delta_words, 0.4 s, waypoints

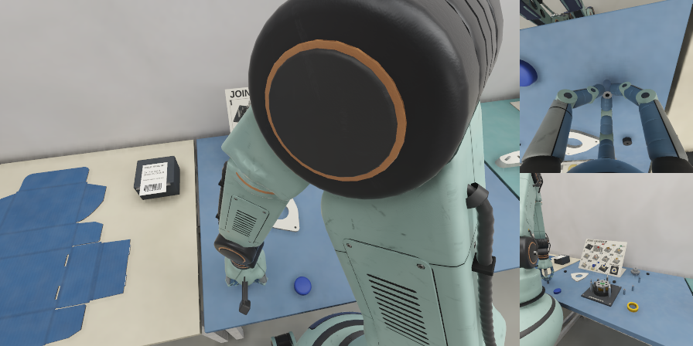R -32 663 172, 0 100 0, -88 0 48, 9, tips 0 -12 146, 12 7 146, -10 6 147. Base. Camera 700, 0 80 60, 100 0 0

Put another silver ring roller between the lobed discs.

R right 26 up 22 away 18 close 9t500506497i494497497m508495496 B500500500
